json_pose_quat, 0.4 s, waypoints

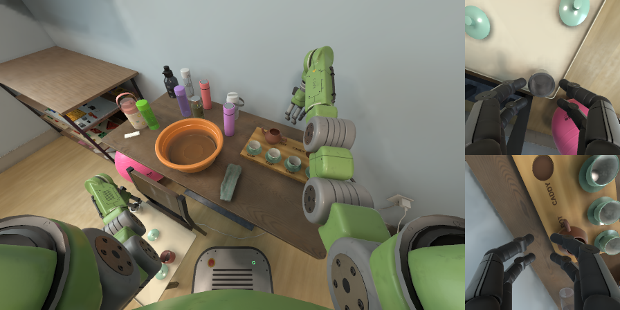R 691 -297 899, 0 0 -100, -63 77 0, 25, tips 18 -21 147, 18 21 147, -18 20 147, -18 -21 147. L 396 555 543, 0 0 -100, 12 99 0, 52, tips 18 34 146, 18 -34 147, -18 -34 146, -18 34 146. Base. Head 0 53. Camera 108 1 1389, 60 0 -80, 0 -100 0
{"right": {"position": [0.691, -0.297, 0.899], "rotation": [0.002, -0.336, 0.942, 0.001], "gripper": 0.025, "thumb": [0.018, -0.021, 0.147], "index": [0.018, 0.021, 0.147], "middle": [-0.018, 0.020, 0.147], "ring": [-0.018, -0.021, 0.147]}, "left": {"position": [0.396, 0.555, 0.543], "rotation": [0.001, 0.062, 0.998, -0.001], "gripper": 0.052, "thumb": [0.018, 0.034, 0.146], "index": [0.018, -0.034, 0.147], "middle": [-0.018, -0.034, 0.146], "ring": [-0.018, 0.034, 0.146]}, "base": [0.000, 0.000, 0.000], "head": [0.000, 0.929]}

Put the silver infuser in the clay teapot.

{"right": {"thumb": [0.018, -0.020, 0.146], "index": [0.018, 0.020, 0.147], "middle": [-0.018, 0.021, 0.147]}, "left": {"position": [0.395, 0.553, 0.508], "thumb": [0.019, 0.033, 0.146]}, "base": [0.000, 0.000, 0.001]}
